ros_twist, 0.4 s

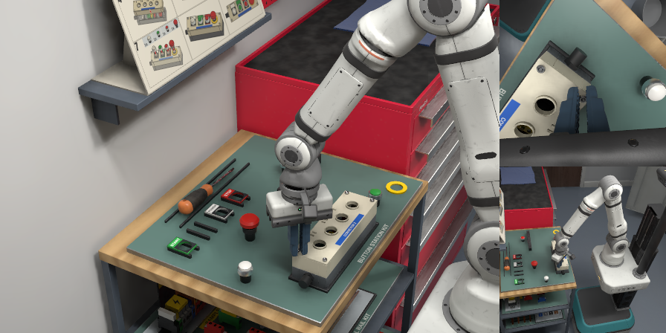R 416 25 889, 1 -1 -100, 71 70 0, 8. Base. Camera -116 1024 1799, 45 -71 -54, -85 -52 -3

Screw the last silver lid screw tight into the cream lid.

twist: {linear: {x: 0.008, y: 0.004, z: 0.000}, angular: {x: 0.01, y: -0.02, z: -1.65}}
gripper: {position: 0.000}
cmd_vel: {linear: {x: 0.000, y: 0.000}, angular: {z: 0.000}}
